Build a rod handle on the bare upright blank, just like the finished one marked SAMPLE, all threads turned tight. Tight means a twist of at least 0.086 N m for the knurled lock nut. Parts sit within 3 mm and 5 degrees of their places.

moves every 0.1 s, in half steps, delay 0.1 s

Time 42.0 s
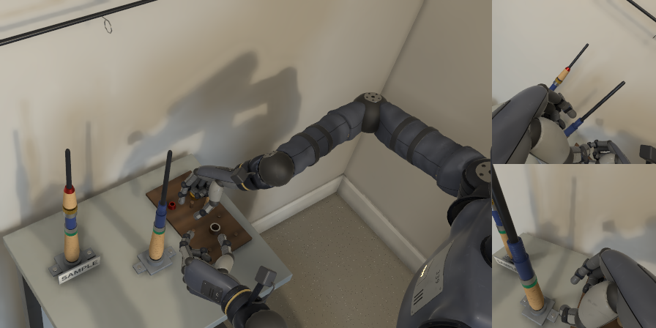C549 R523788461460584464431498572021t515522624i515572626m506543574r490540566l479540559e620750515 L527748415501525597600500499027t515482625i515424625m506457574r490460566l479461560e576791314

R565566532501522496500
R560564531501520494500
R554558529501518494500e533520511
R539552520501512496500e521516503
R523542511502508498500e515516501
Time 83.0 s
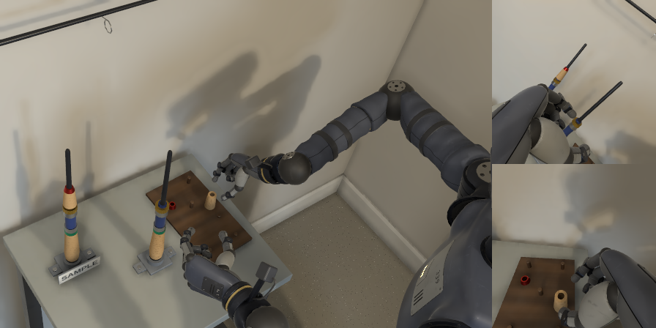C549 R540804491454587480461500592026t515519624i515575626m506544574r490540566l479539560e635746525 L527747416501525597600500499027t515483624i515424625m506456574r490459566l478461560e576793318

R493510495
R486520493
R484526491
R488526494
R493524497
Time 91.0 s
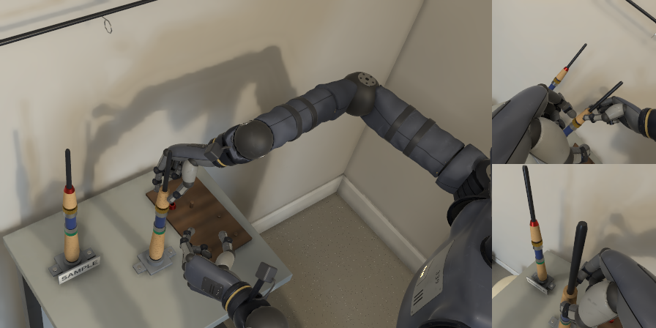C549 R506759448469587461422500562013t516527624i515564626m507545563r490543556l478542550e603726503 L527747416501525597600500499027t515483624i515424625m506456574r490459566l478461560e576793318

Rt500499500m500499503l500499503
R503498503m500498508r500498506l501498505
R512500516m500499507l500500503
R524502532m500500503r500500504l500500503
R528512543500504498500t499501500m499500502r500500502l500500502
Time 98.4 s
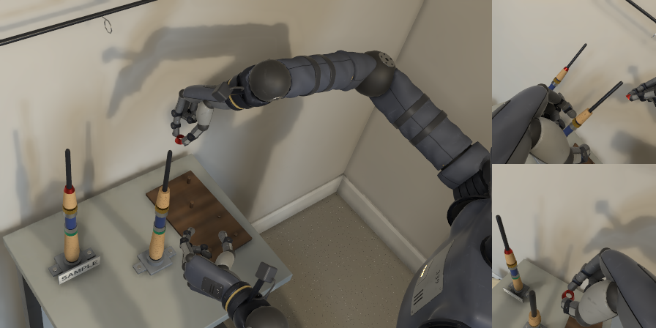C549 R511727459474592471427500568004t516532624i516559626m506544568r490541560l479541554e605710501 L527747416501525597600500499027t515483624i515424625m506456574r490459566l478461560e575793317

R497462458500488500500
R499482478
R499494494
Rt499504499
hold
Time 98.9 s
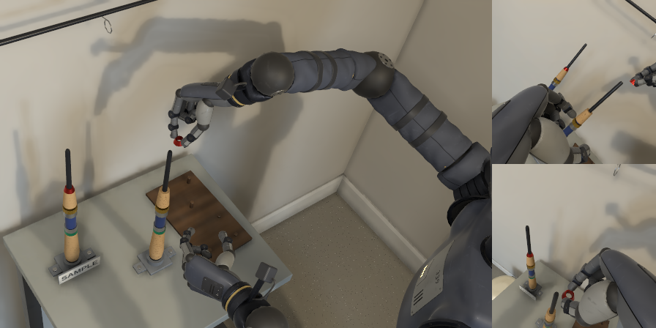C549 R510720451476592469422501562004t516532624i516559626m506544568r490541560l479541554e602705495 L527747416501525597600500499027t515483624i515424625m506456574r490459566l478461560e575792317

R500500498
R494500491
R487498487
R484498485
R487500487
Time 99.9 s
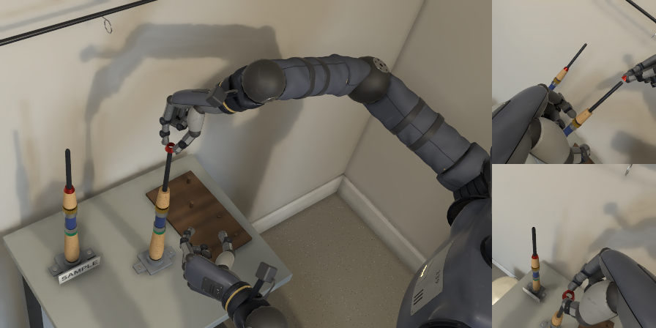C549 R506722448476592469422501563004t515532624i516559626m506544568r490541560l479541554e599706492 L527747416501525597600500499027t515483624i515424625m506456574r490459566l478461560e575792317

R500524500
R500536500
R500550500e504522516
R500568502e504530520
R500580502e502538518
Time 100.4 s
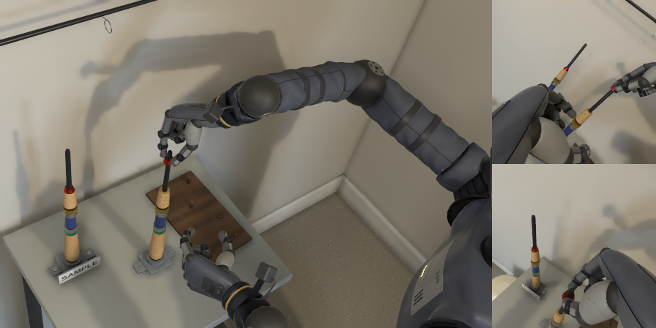C549 R506732448476592469422501562004t515532624i516559626m506544568r490541560l479541554e599710494 L527747416501525597600500499027t515483624i515424625m506456574r490459566l478461560e575792317

R500584500e502542516
R500576500e501536512
R500558500t501505499
R500540500
R502518500l500500501
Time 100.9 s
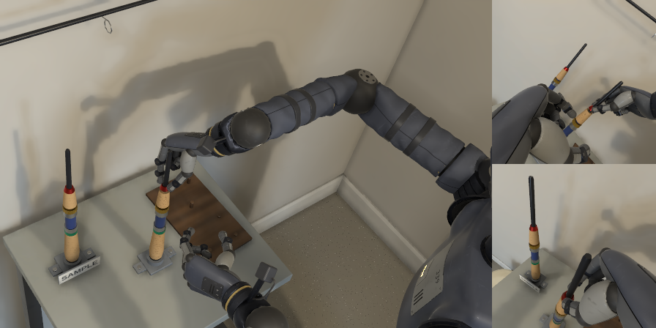C549 R506752448476592469422501563004t515532624i516558626m506544567r490541560l479541554e600720498 L527747416501525597600500499027t515483624i515424625m506456574r490459566l478461560e576792317

hold
R500504500i501495499
Rt501506498l500500499
Rt500505499i500496499
Rt500502500i500499500l501500500
Rt500499500i500501500l500500501
Rt500498500i500502500
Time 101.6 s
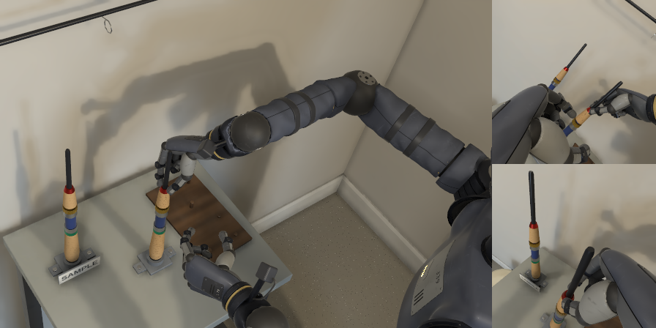C549 R506753448476592469422500562005t515532624i516560626m506544567r490541560l479541554e600721498 L527747416501525597600500499027t515483624i515424625m506456574r490459566l478461560e576792317

Rt500496500i500503500
Rt500496500i499504500
Rt500489500i499513499m500500502r500500502l500500502
Rt500484500i499518499r500499504
Rt500488500m500500502r500499505
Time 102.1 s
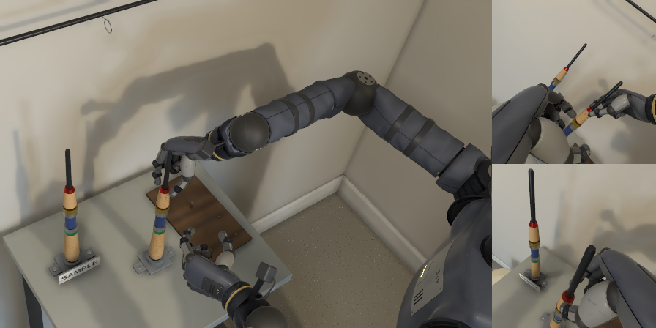C549 R506753448476592469422501562024t515520625i515573625m506544569r490541562l478541556e600721498 L527747416501525597600500499027t515483624i515424625m506456574r490459566l478461560e575792317

Rm500500505r500499503l500500501
R500498500r500500502l501498503
hold
R503498503
R514500517
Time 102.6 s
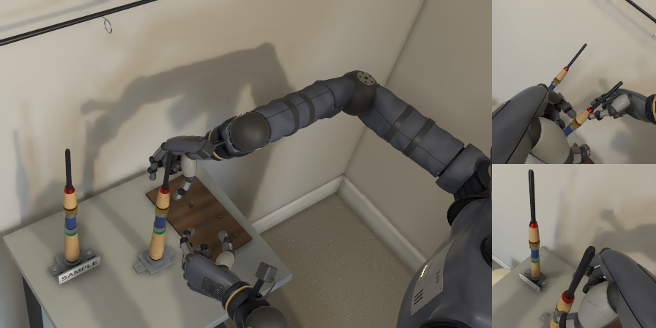C549 R506753448476592469422501562033t515513624i515580625m506544574r490540566l479539559e600721498 L527747416501525597600500499027t515483624i515424625m506456574r490459566l478461560e575792317

R526500531
R538498539
R548494538
R564486529e548492549
R578480517e549484544
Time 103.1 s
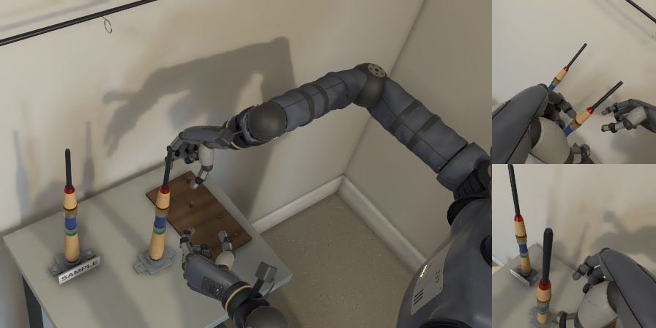C549 R516752456476592469422500563033t515513624i515580625m506544574r490540566l479539560e607722506 L527747416501525597600500499027t515483624i515424625m506456574r490459566l478461560e575792317

R585474511
R584476508
R569480507
R552484505
R527490502
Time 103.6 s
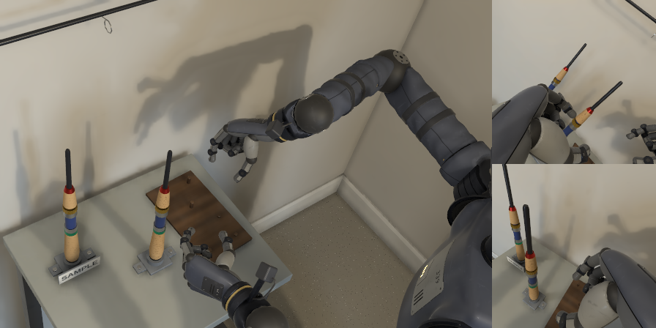C549 R536747459475592469422500563033t515513624i515580625m506544574r490540566l479539560e620719517 L527747416501525597600500499027t515483624i515424625m506456574r490459566l478461560e575792317

R508496500
hold
hold
hold
hold
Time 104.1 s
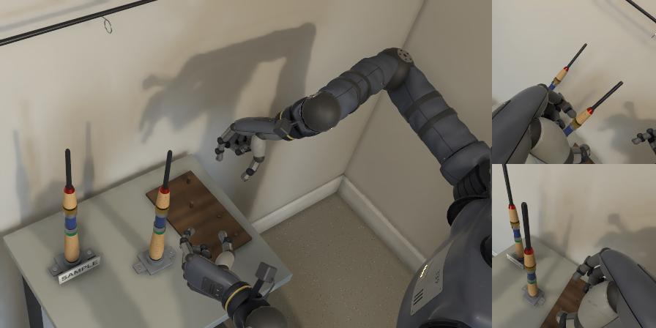C549 R538746459476592469422501563033t515513624i515580625m506544574r490540566l479539560e622719518 L527747416501525597600500499027t515483624i515424625m506456574r490459566l478461560e575792317

hold
hold
hold
hold
hold
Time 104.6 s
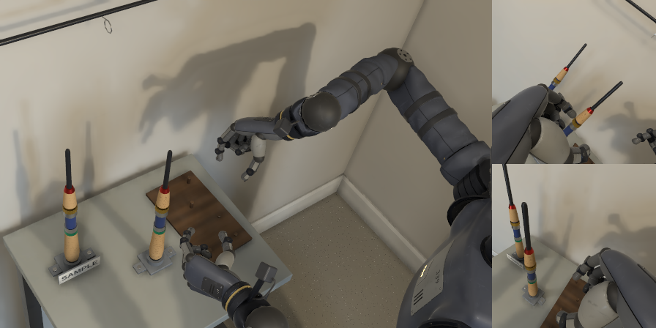C549 R538746459476592469422501562033t515513624i515580625m506544574r490540566l479539560e622719518 L527747416501525597600500499027t515483624i515424625m506456574r490459566l478461560e575792317

done
